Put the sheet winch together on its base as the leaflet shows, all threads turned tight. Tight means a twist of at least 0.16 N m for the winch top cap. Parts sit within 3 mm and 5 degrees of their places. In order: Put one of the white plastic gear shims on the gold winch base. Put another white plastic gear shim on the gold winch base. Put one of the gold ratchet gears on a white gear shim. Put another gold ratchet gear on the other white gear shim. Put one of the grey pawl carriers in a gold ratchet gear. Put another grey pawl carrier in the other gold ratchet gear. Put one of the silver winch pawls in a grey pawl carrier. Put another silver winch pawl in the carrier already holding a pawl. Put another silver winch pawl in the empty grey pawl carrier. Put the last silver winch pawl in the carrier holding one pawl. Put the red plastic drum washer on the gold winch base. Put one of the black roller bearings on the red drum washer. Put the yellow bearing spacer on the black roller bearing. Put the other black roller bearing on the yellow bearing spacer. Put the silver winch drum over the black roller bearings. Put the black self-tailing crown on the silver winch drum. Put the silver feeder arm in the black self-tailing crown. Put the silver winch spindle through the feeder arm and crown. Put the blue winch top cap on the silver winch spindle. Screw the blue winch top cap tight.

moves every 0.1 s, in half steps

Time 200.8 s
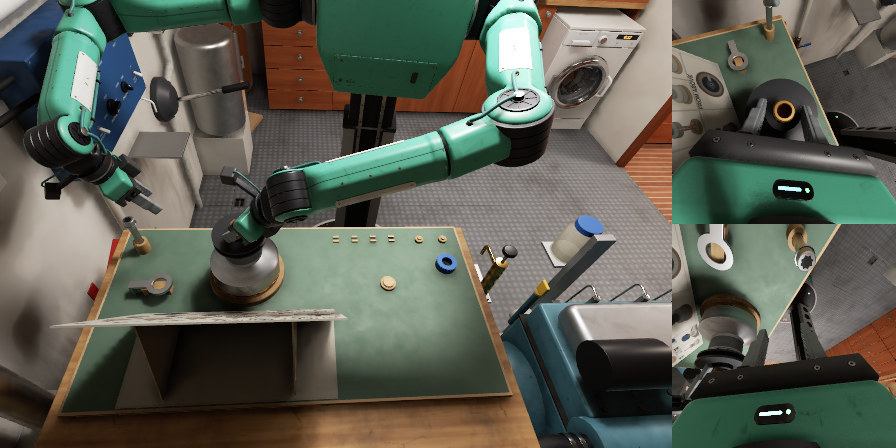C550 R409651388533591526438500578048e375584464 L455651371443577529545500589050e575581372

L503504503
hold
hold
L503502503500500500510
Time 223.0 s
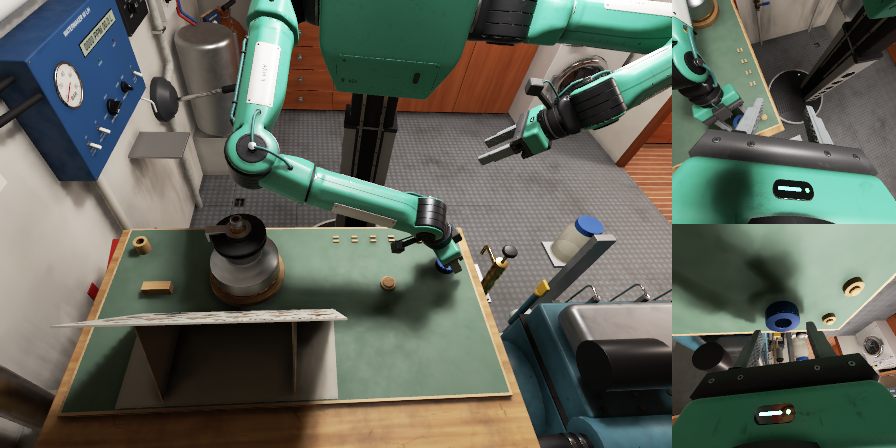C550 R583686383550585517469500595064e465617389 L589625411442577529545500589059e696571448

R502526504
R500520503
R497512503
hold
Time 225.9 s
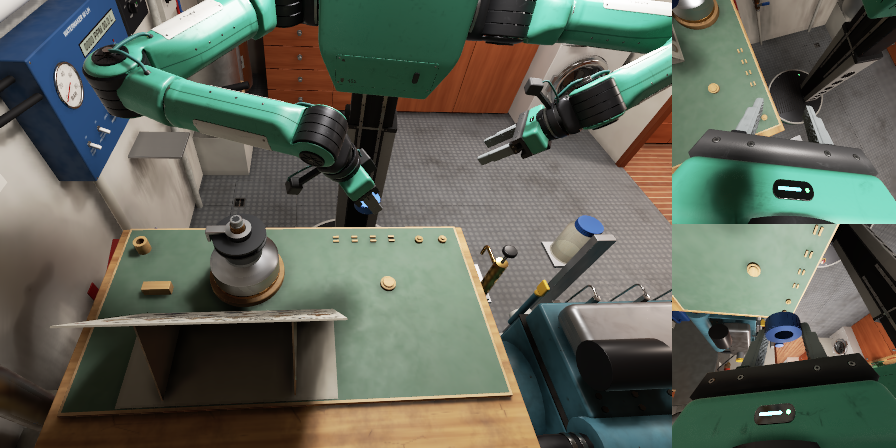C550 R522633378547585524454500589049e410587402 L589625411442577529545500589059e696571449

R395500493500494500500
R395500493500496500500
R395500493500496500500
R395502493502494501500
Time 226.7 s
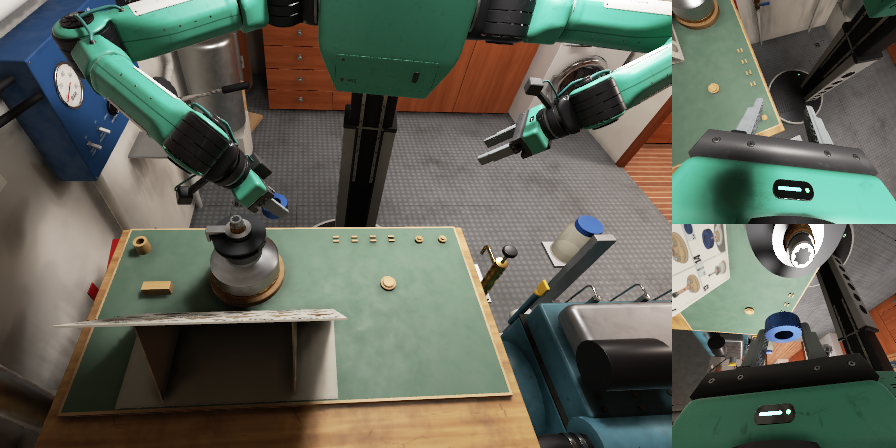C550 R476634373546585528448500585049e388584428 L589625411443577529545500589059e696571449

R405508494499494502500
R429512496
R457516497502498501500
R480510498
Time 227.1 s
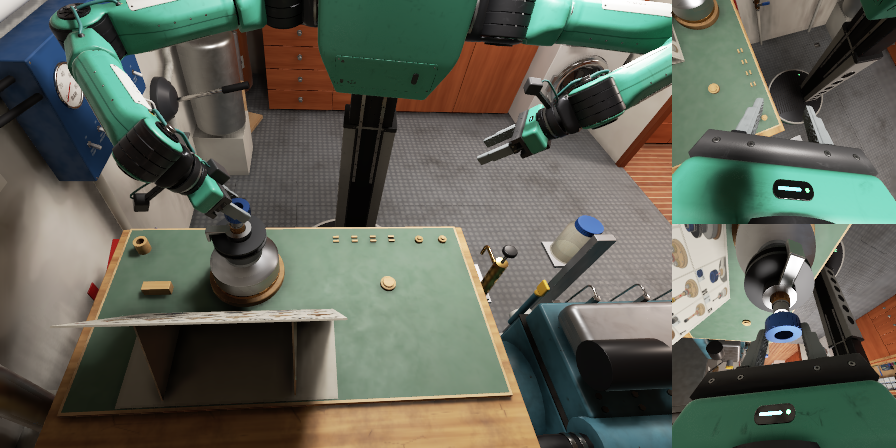C550 R460637372544585529445500584049e384584434 L589625411443577529545500589059e696571449

hold
hold
hold
hold
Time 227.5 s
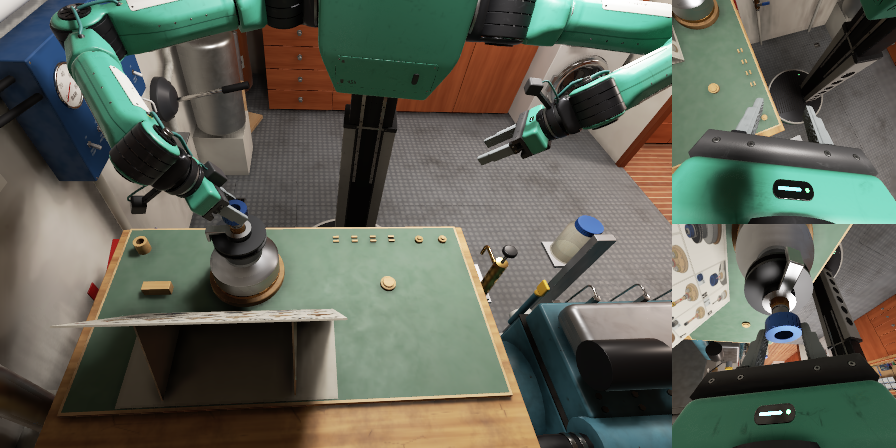C550 R459638372544585529445500584049e384584435 L589625411443577529545500589059e696571449

hold
R502498501
hold
hold
hold
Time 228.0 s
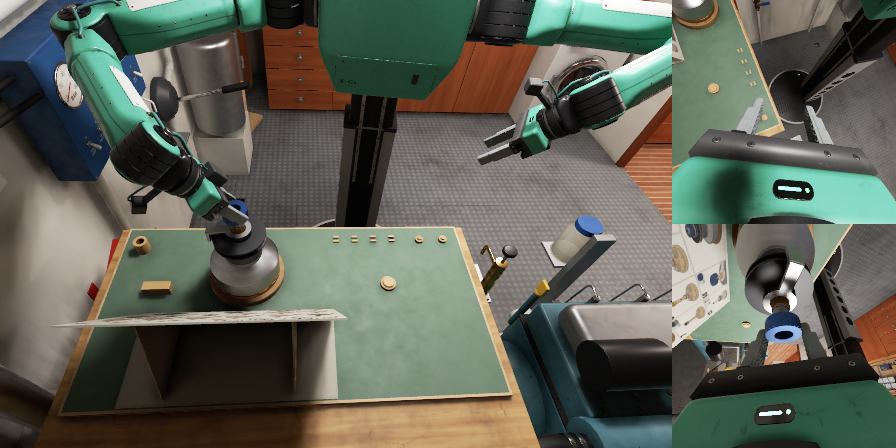C550 R459638372544585529445500584049e384584434 L589625411443577529545500589059e696571449

R500510503
R500518503
R500518503
R500512503
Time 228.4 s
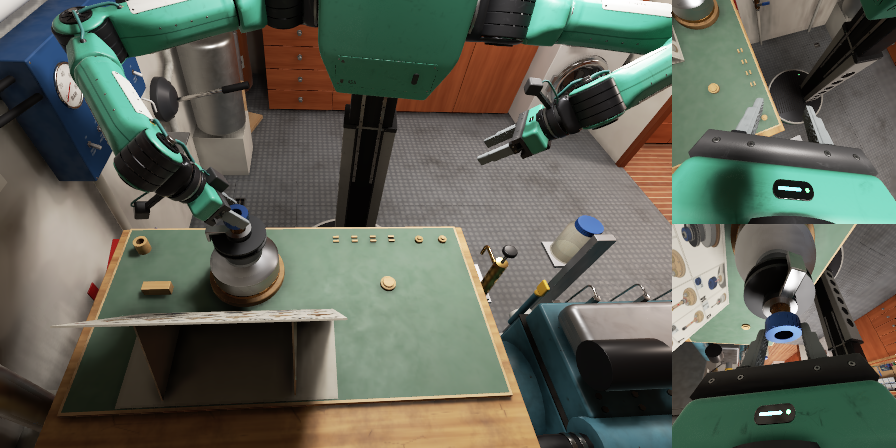C550 R459641372544585529445500584049e384586434 L589625411443577529545500589059e696571449

R500512503
R500514503
R500518503
R500518503
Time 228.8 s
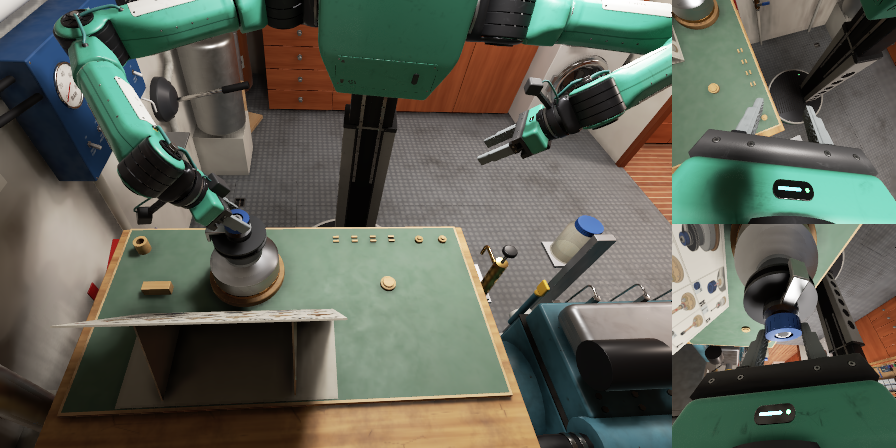C550 R459645372544585529445500584048e385587434 L589625411443577529545500589059e696571449

hold
R500506503
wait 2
R502504504500500500514
hold
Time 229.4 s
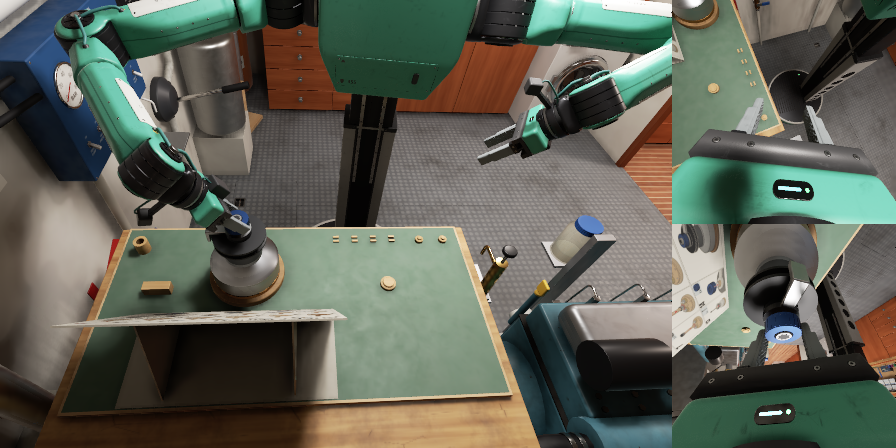C550 R459646372544585529445500584056e385587434 L589625411443577529545500589059e696571449

hold
hold
R499498502497500503500
R499500502492500509500
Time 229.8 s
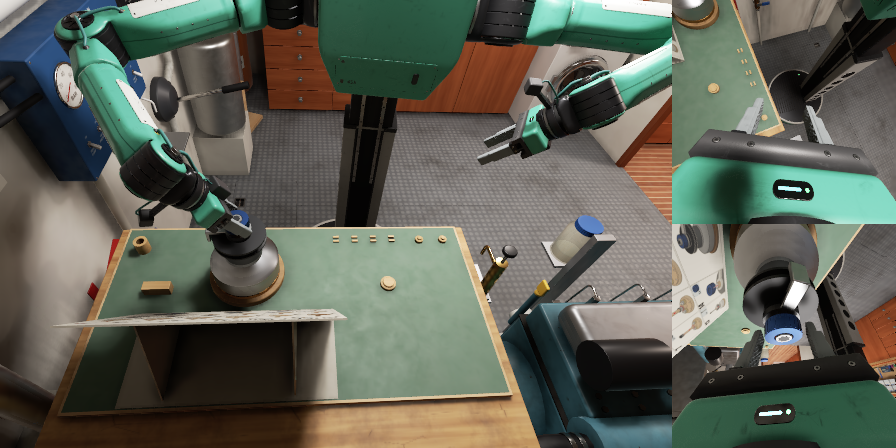C550 R459646372543585529445500584062e385587434 L589625411443577529545500589059e696571449

R499502502487500518500
R497504500483500525500
R497504500481500531500
R497502500481500531500
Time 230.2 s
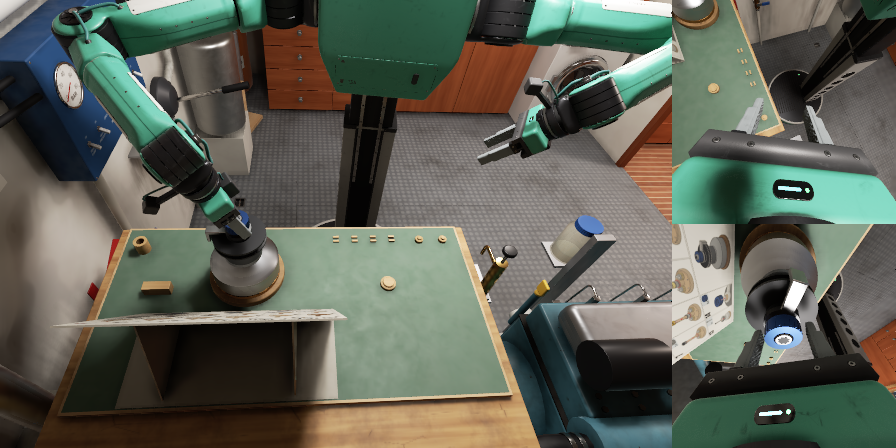C550 R459647372527595518445500584062e385585434 L589625411443577529545500589059e696571449

R496502499479500530500
R494504500479500530500e508486485
R494500500482500527500
R496500502487500521500
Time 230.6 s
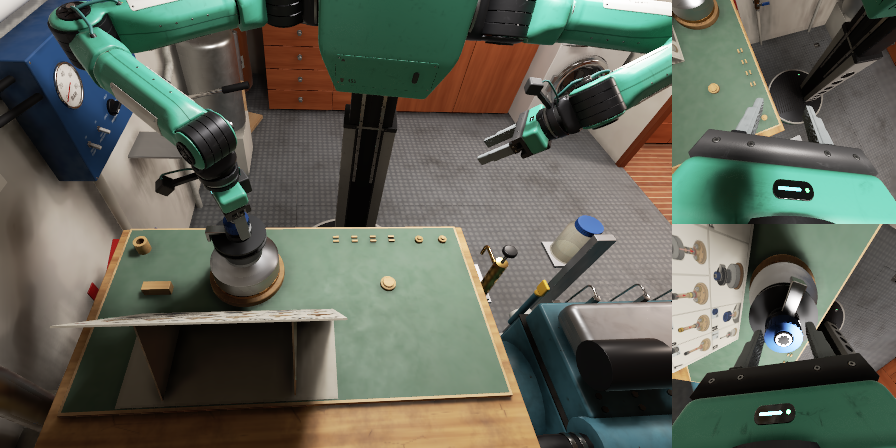C550 R458648371508600505445500584062e386583432 L589625411443577529545500589059e696571449

R499500502492484512500
R500498500496456505500
R499498502499432502500
R499498504500416500500
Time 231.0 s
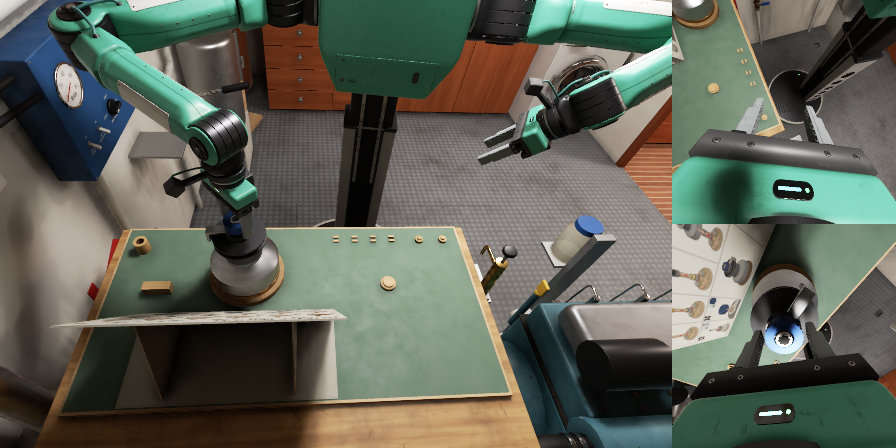C550 R458648371500600500423500563062e386582430 L589625411443577529545500589059e696571449

R500498503500406500500e500490497
R500500503500404500500
R500500503500410500500
R499498502500422500500
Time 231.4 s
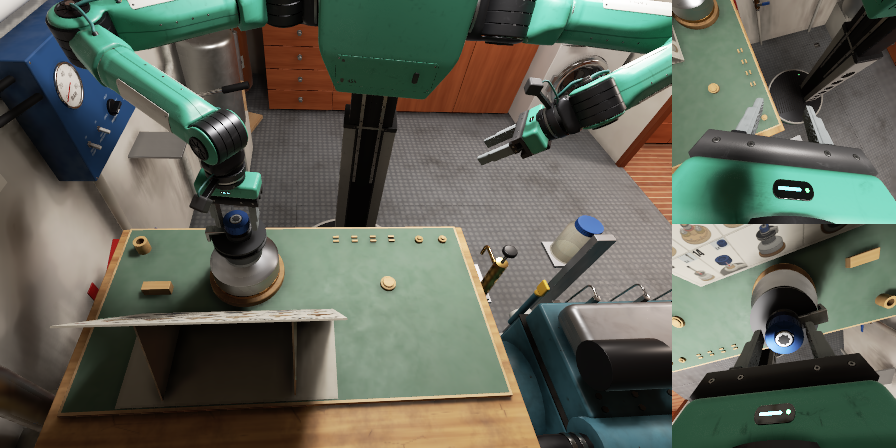C550 R458648371500600500400500498062e386581430 L589625411443577529545500589059e696571449

R499498502500446500500
R500498503500476500500
hold
hold
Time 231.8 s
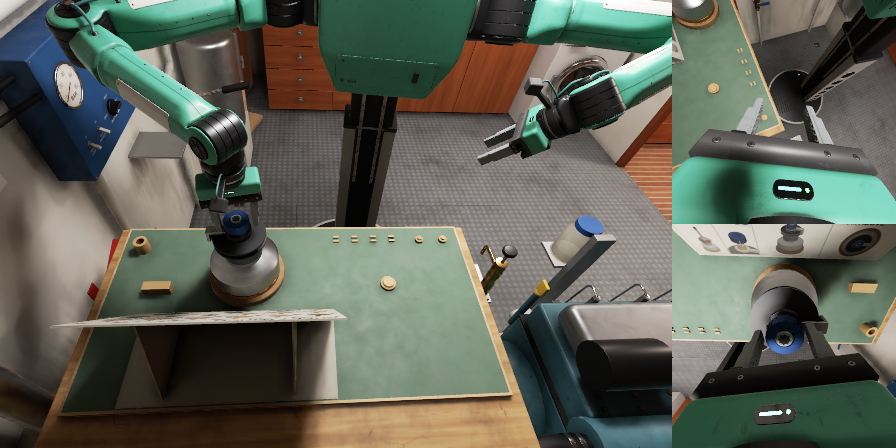C550 R458648371500600500404500474062e386581430 L589625411443577529545500589059e696571449

hold
R498498499
R498498496500500500481
hold
hold
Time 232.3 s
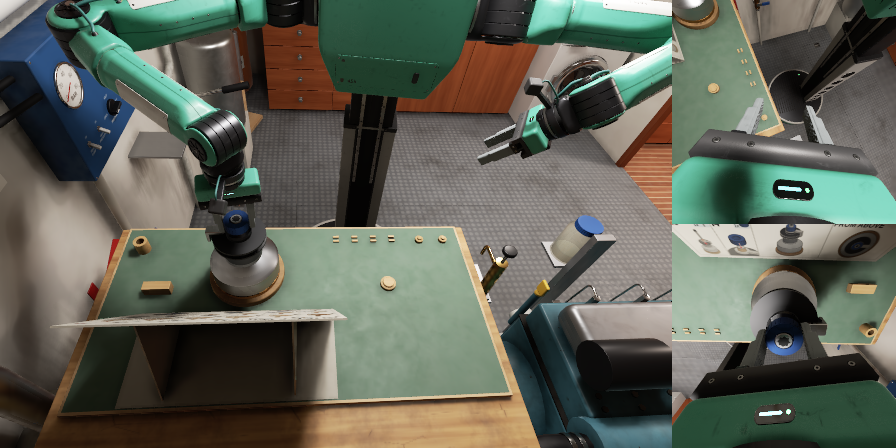C550 R457648370500600500404500474049e386581430 L589625411443577529545500589059e696571449

hold
R500498503500504500500
R500498503500530500493
R500498503500560500500
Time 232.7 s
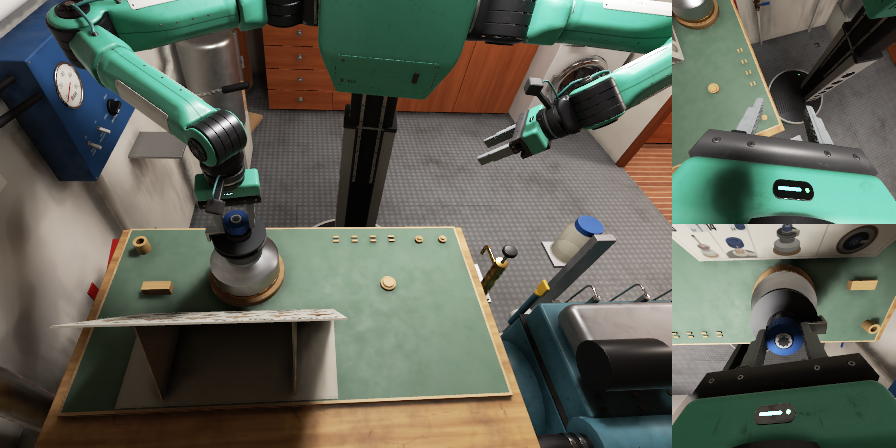C550 R457648370500600500401500483049e386581430 L589625411443577529545500589059e696571449

R500498503500582500500
R500498503500594500500e503502497
R500498503500600500500
R500498503500600500500
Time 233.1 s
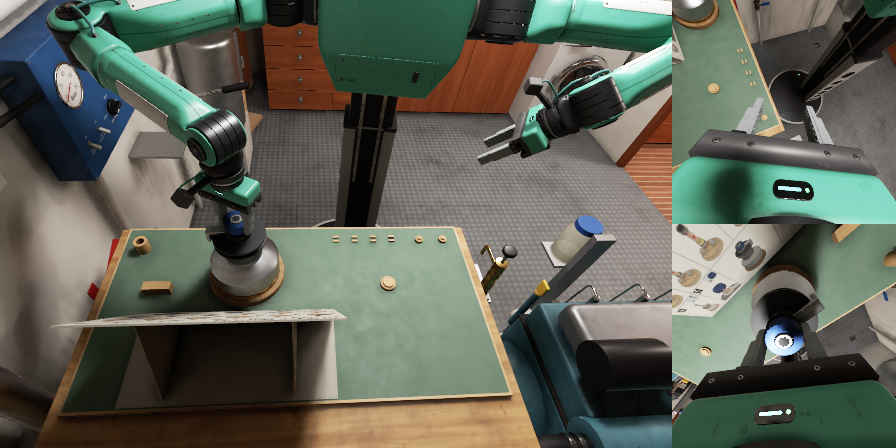C550 R457648370500600500413500550049e386582430 L589625411443577529545500589059e696570449

R502498501500602500500e504504495
R502498501500600500500
R502498501500600500500
R502498501500602500500
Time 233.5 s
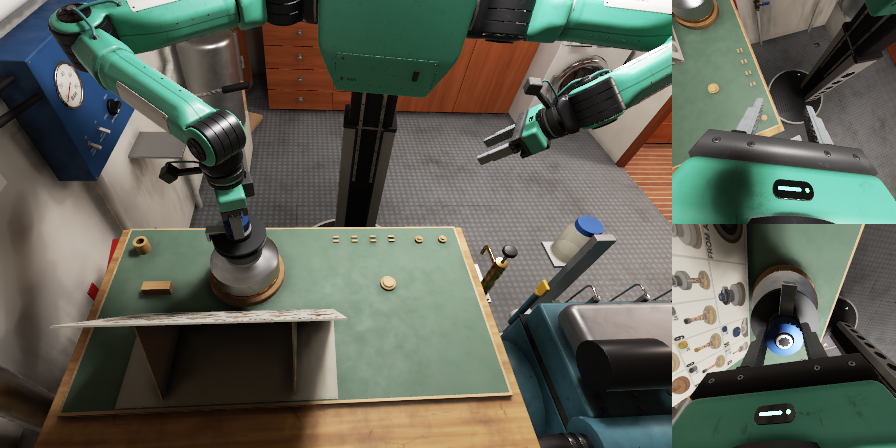C550 R457648371500600500473500596049e386583431 L589625411443577529545500589059e696570448

R503498500500602500500e501500496
R503498500500602500500
R503498500500600500500
R503498500500602500500
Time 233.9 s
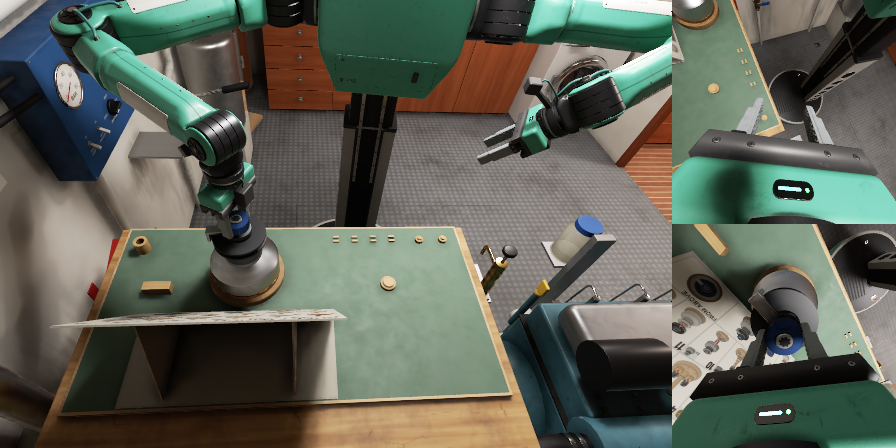C550 R457648371500600500548500588049e386584431 L589625411443577529545500589059e696571448

R503498497500602500500
R503498497500602500500
R503498497498602499500e504502495
R501496496498602499500
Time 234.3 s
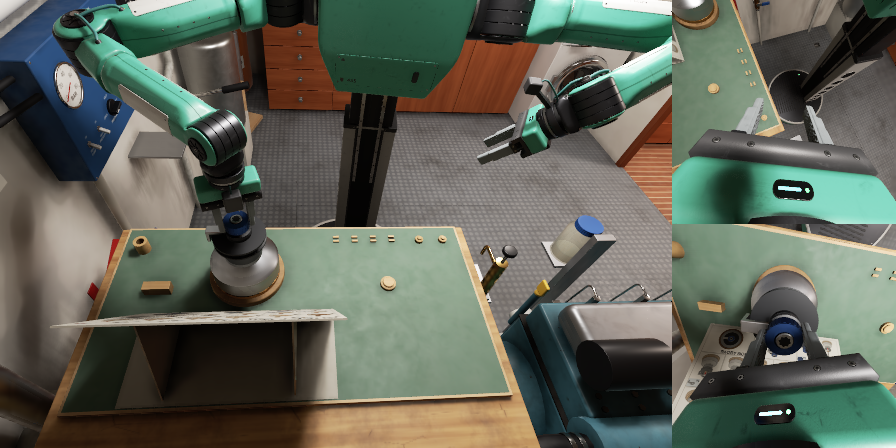C550 R457648371500600501596500529049e386586431 L589625411443577529545500589059e696571448

R501496496500602500500
R500496497499602502500
R500496497497600500500e501500498
R498496496497600500500
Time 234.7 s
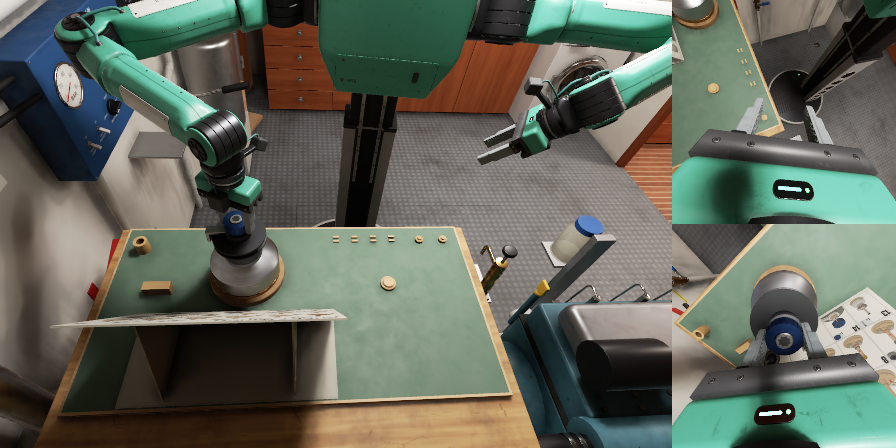C550 R458648371500600501589500454049e386587431 L589625411443577529545500589059e696571448

R498496496499602502500
R498496496499600502500
R497496497499588502500
R497496497499574502500
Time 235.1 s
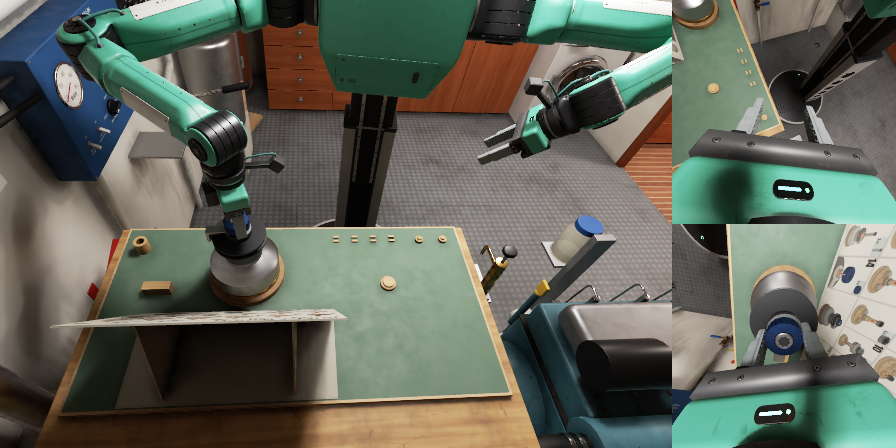C550 R458648371501600501534500406049e387588431 L589625411443577529545500589059e696571448

R497496497499542502500
hold
hold
R496496499499500502510
